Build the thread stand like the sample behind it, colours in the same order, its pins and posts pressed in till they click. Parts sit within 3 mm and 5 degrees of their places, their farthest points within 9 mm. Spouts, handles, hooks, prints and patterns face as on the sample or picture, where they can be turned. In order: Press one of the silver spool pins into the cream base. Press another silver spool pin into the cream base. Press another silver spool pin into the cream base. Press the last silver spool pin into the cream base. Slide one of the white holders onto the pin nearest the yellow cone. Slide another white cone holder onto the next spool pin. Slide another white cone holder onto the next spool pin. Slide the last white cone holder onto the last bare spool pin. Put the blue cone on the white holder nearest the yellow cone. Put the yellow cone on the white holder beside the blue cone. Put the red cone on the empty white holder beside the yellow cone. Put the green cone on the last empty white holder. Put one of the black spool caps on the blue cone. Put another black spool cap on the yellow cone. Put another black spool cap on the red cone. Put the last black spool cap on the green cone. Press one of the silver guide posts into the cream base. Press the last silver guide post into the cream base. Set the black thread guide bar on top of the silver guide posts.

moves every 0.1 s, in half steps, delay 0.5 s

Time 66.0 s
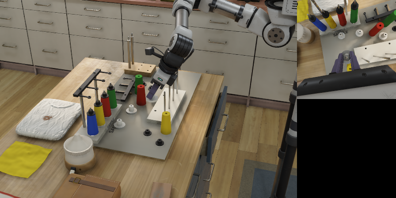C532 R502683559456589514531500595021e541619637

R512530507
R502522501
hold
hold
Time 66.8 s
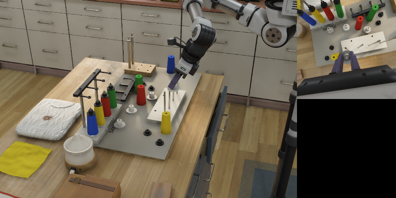C532 R519680569457589515532500595021e547619650

R468504508
R475508506
R484512505
R492516504
R496518502
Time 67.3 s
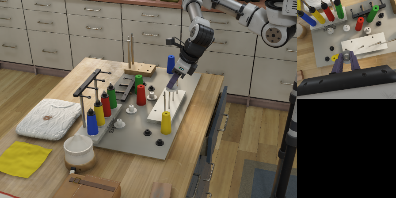C532 R516680570457589515532500595021e547619651

R500514500
R501510498
R500508500
R500506500
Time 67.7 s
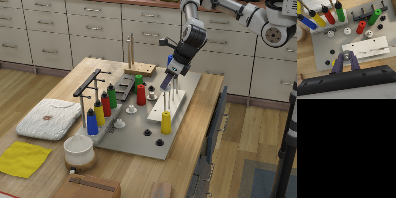C532 R512682571457589515532500595021e547621651

R500504500
hold
hold
hold
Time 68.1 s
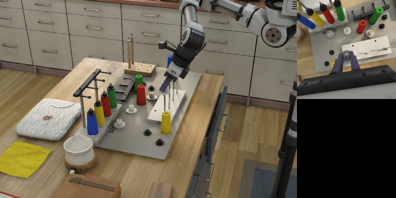C532 R512685571457589515532500595021e547622651

R500510500
R500522500
R502540501
R502556501
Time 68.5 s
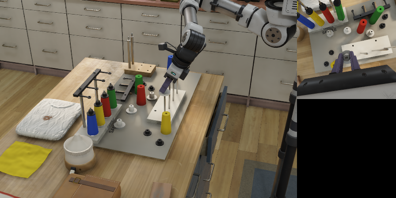C532 R512686571457589515532500595021e547622651

R503566500
R503570500
R502566501
R502558501
R502542501
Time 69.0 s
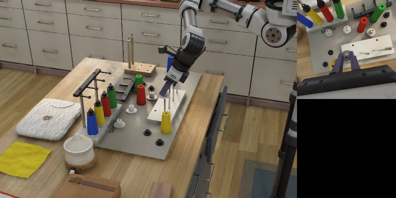C532 R512690571457589515532500595021e546624651

R502530501
R500520500
R500516500
hold
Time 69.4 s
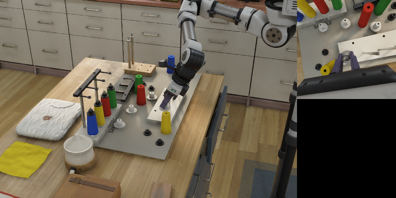C532 R512705571457589515532500595021e544632650

R500504500
hold
hold
R500502500498500499516
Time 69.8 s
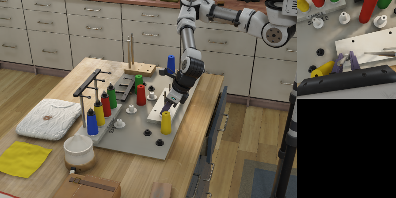C532 R512712571457589515532500595021e543636649

hold
hold
hold
hold
hold
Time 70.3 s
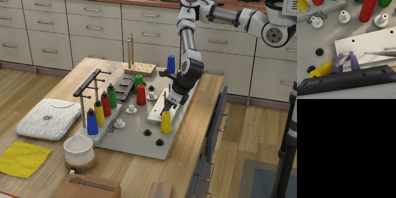C532 R512713571457589515532500595021e543636649

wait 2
R500484500
R500464500
R498434499
R496412499
R482400497
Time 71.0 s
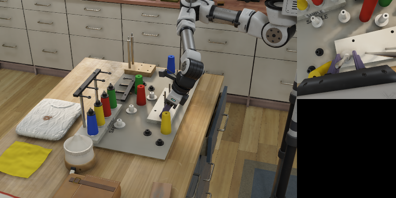C532 R512713571457589514532500595037e543636650

R468406493500500500507
R444436487
R425470483
R412510480
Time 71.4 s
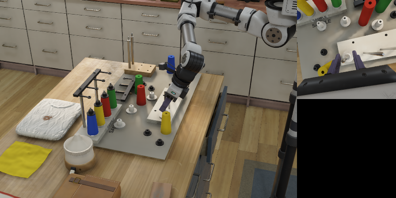C532 R512703571457589514532500595037e544633650

R409538481
R409556481
R413564481
R416566481
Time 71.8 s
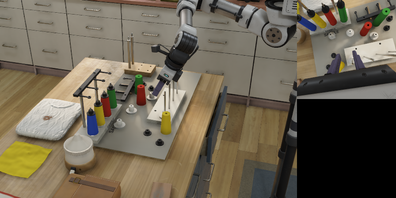C532 R503687570457589514532500595039e545624650

R422562483
R440548487
R462532491
R482514494
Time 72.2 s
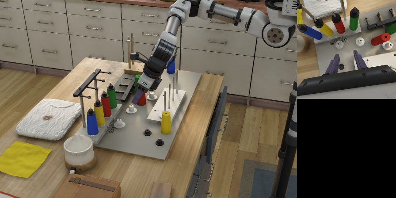C532 R482696565458590514532500595044e539631640

hold
R500502500
hold
hold
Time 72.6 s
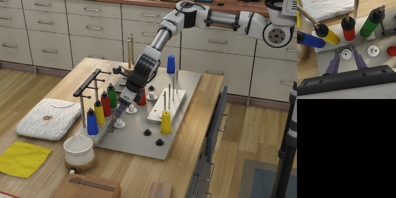C532 R470706563458590514532500595044e536637634

hold
R500514500
R500530500
R500540500502500501500
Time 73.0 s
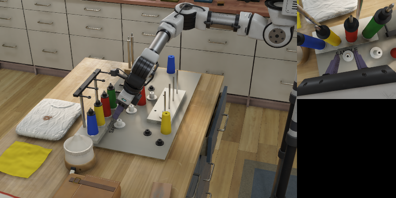C532 R469707562457589514532500595044e536639632

R500540500
R500532500
R500520500
R500508500
hold
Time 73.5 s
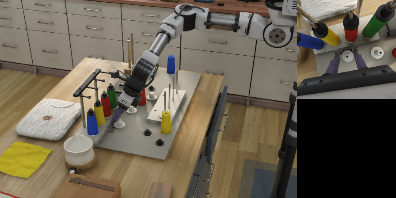C532 R469711562457589514532500595044e536641632

hold
R500500500500500500472
hold
hold
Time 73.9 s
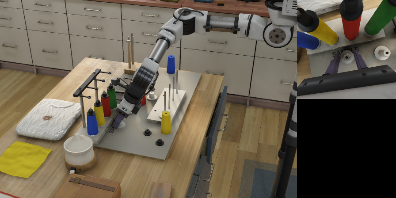C532 R469717562457589515532500595044e535644631

hold
hold
hold
hold
hold
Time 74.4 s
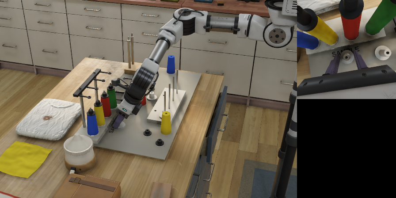C532 R469717562457589515532500595039e535644631

R500484500
R500462500
R500430500
R502408501
R508394503
R520392507
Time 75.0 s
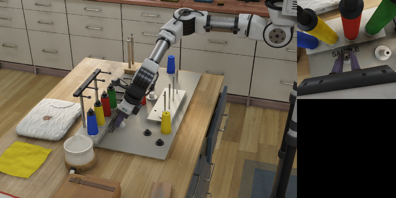C532 R469717562457589515532500595021e535643631

R536400515
R557414521
R577436531
R592458538
